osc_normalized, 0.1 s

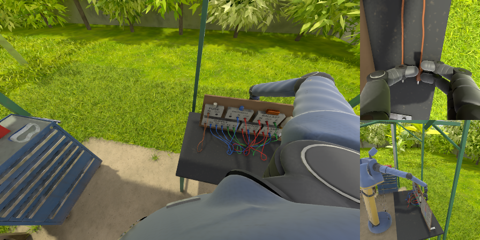R 585 -907 6, -8 6 -99, 82 -56 -10, 4, tips 0 -15 159, 15 11 160, -15 12 160. Base. Head -23 49. Camera 128 -43 917, 60 -26 -76, -40 -92 0

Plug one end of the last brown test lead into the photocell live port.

[0.000, 0.000, 0.000, 0.000, 0.000, 0.000, 1.00, 0.000, 0.027, -0.017, 0.000, 0.010, -0.012, 0.000, -0.010, -0.010, 0.000, 0.000, 0.000, 0.000, 0.000]
